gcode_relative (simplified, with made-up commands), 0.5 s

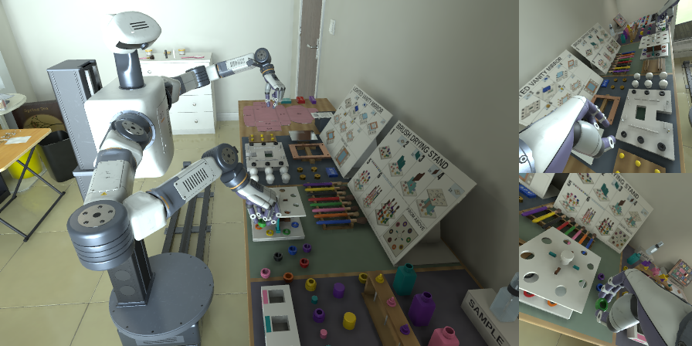R 427 -308 110, 1 0 -100, 99 -13 1, 19, tips 15 29 124, 24 62 125, 7 63 125, -10 40 59, -21 41 54. L 526 407 200, -15 -14 -98, -67 75 0, 8, tips 15 -30 125, 16 -63 125, 6 -44 75, -10 -40 66, -22 -39 59. Base. Camera 370 -1021 680, 6 86 -51, 100 -7 -1

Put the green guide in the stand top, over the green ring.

T1 G91 G1 X70.4 Y47.0 Z10.5 A-0.1 B0.0 C-10.0 S4.2
T1 M100 (little) -0.4 1.1 -0.5
T2 G91 G1 X0.3 Y0.6 Z0.3 A0.1 B0.0 C0.5 S8.7
